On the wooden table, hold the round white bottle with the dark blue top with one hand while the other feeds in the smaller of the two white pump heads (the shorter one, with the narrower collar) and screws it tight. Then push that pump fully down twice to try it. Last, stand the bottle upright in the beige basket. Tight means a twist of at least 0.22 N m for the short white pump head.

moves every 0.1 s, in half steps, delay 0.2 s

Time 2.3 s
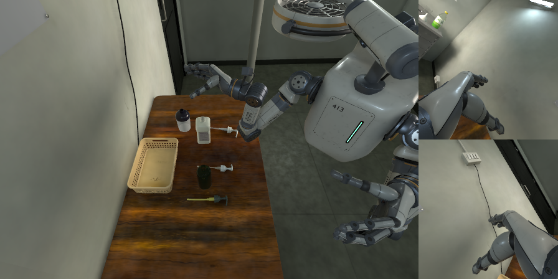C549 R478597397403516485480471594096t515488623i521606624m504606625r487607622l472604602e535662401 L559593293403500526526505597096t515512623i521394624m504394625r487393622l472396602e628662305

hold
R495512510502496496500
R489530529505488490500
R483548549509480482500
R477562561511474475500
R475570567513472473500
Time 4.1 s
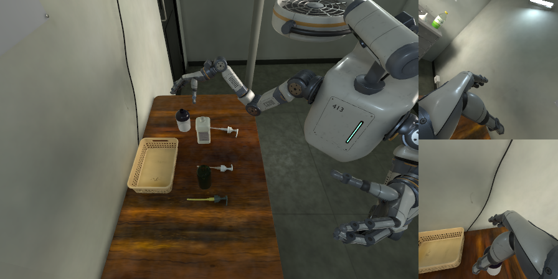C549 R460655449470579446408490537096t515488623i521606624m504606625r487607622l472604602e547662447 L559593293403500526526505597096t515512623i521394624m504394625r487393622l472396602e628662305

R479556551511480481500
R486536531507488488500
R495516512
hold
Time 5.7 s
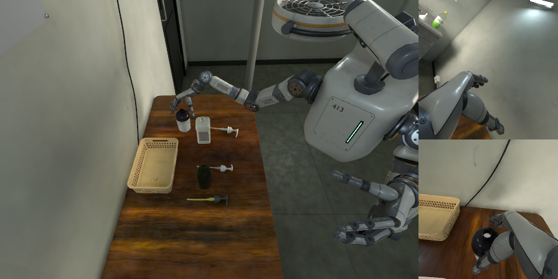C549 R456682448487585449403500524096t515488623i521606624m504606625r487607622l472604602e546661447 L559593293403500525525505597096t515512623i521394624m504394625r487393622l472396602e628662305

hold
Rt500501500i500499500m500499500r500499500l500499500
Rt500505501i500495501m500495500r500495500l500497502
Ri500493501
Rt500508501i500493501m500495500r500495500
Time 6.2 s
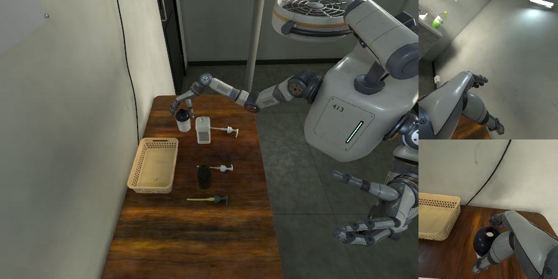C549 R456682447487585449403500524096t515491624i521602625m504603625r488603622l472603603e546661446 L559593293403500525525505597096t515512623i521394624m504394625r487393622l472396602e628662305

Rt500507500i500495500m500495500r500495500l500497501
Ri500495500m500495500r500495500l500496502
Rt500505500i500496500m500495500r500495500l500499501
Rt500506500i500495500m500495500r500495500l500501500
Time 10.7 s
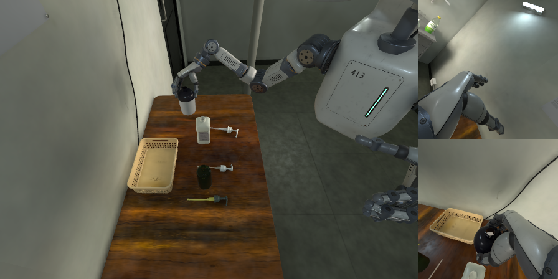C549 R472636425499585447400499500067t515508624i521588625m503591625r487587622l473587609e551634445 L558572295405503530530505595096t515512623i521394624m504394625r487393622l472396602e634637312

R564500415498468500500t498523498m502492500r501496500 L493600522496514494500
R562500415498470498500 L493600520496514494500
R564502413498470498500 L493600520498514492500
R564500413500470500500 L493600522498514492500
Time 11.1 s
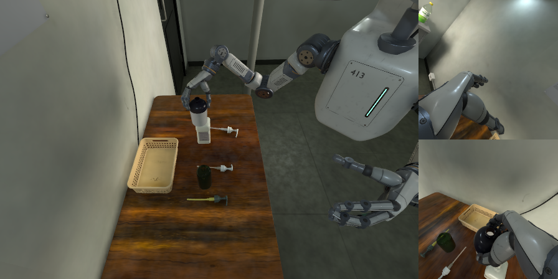C549 R485636408510585448402499480067t514508624i521588626m504592625r487587622l473587609e556638442 L557591300408506539539506592096t515512623i521394624m504394625r487393622l472396602e650645326

R562500415500470500500t501524497m500492499r500496500 L493598522498514494500
R564502415498470500500 L493598522498514494500
R564506415498470500500e507514474 L493598520498514494500
R562514415498472500500t502524497 L491600522498514494500
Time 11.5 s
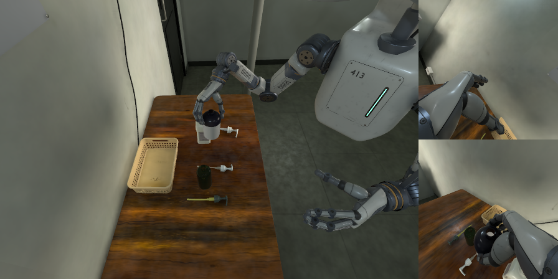C549 R499637389521585451409499459067t513508624i521588626m504591626r487587622l473587609e559641438 L556613305413511548549506587096t515512623i521394624m504394625r487393622l472396602e663644332

R560522415500474500500 L491600522496514494500
R560534419500476500500 L493598522496514494500
R558544421498478500500 L493600520498514494500
R552552427498482500500 L493598520498514494500
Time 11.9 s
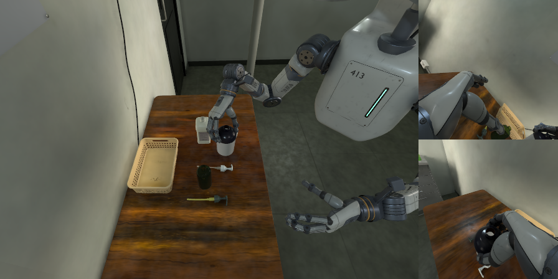C549 R515642369532585457421499439067t514508624i521588626m504592625r487587622l473587609e562644433 L554638311420516558559505581096t515512623i521394624m504394625r487393622l472396602e669641328

R550560431500484500500e541514472 L493598522496514494500
R549566433500486500500e541512476 L493598524496514494500
R549570433498488500500e528506497 L493600522498514494500
R547572435498488500500t502523498e516502503 L493600522498514494500
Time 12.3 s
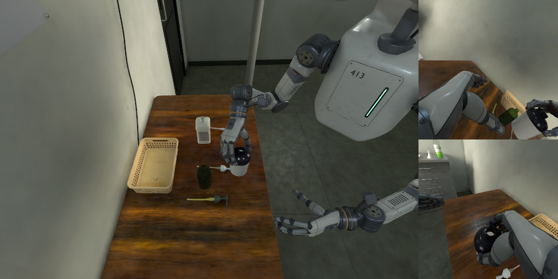C549 R525653355536585461429499430067t514508624i521588626m504592625r487587622l473587609e570647427 L553657316426520564566504575096t515512623i521394624m504394625r487393622l472396602e664644332

R545572440500488500500e504500502 L491594522496512494500
R539580446500490500500e508502496 L493582520496510494500
R530584458498494500500e506502498 L495564514498508494500
R519570475e498498506 L498536508498506496500
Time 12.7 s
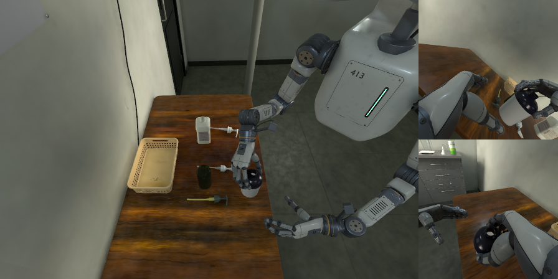C549 R536669341540585465436499424067t515508624i521588626m504591625r487587622l473587609e572647427 L552678321434524571573503568096t515512623i521394624m504394625r487393622l472396602e654647336

R506548492500500502500e494496508 L500510502
R498530500
R498520502
hold
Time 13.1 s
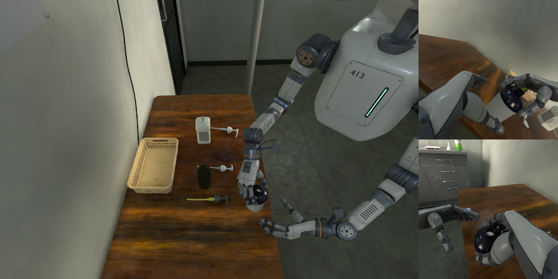C549 R539682336540585465437498422067t516508624i521588626m504591625r487587622l473587609e572647428 L552685322437526573576502565096t515512623i521394624m504394625r487393622l472396602e651647336

Rt499518499i499490500m500494500r501498500
Rt499506500i500497500m500498500r500499500
Rt499499500i500501500m500501500r500501500l500501500
Rt499497500i500503500m500504500r500504500l500503500
Rt499495500i500505500m500505500r500506500l500505499
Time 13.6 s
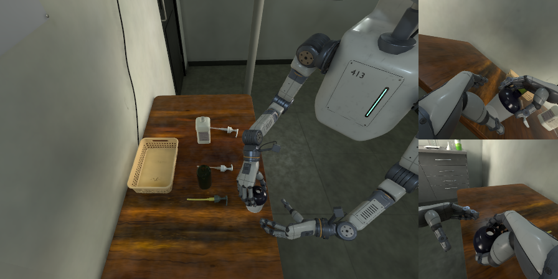C549 R539683336540584464437497422068t517507624i521588626m504591625r488586622l473587609e572647428 L552685322437526573576502565096t515512623i521394624m504394625r487393622l472396602e651647336

Rt499484499i500513500m500513500r500512500l500513495
Rt499487500i500507501m500508500r500511500l500510496
Ri500505500m500503500r500508500l500507497
R498494500t500496499i500505498m500503500r500508500l500506497
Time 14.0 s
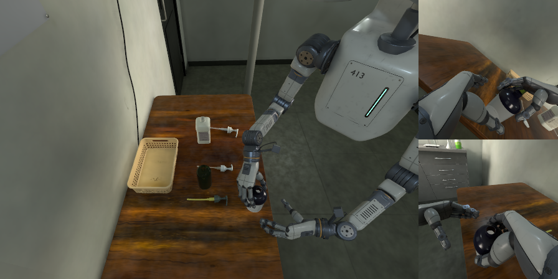C549 R539684337540585465437498422091t516495624i521600626m504602625r488597622l472597606e572647428 L552685322437526573576502565096t515512623i521394624m504394625r487393622l472396602e651647336

R492468506t500497499
R485438515m500503500
R483422517
R483426515
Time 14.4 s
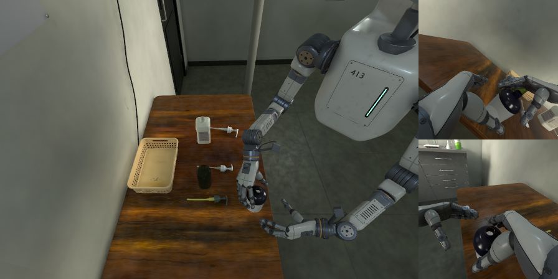C549 R538679338540585465437498422096t515488623i521601626m504605625r488607622l472603603e570646429 L552685322437526573576502565096t515512623i521394624m504394625r487393622l472396602e651647336

R490456509
R496486504
R500498500
hold
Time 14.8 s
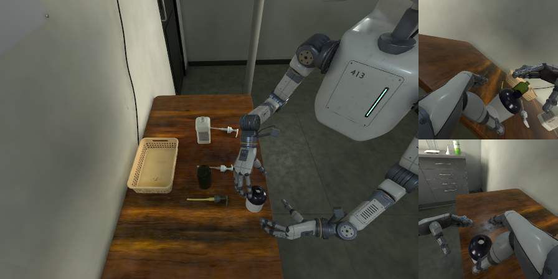C549 R535667340540585465437498422096t515488623i521601626m504606625r488607622l472604603e566645430 L552685322437526573576502565096t515512623i521394624m504394625r487393622l472396602e651647336

hold
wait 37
Rr500494501
Ri502505499m501500500r500466498l501483506
Rm502500500r501438473l505451500
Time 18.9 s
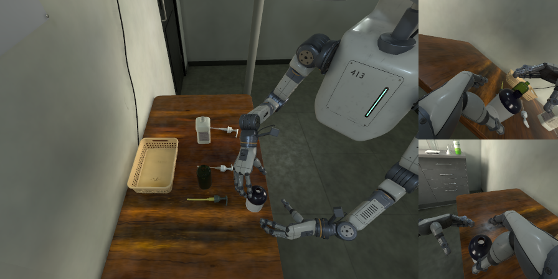C549 R535666340540585465437498422096t515488623i521601626m504606625r488605622l472604603e566645430 L552685322437526573576502565096t515512623i521394624m504394625r487393622l472396602e651647336

Ri502503499r502447452l507439474
Rr500474451l504459450
Rr500495474l501488462
Rr501499491l500500485
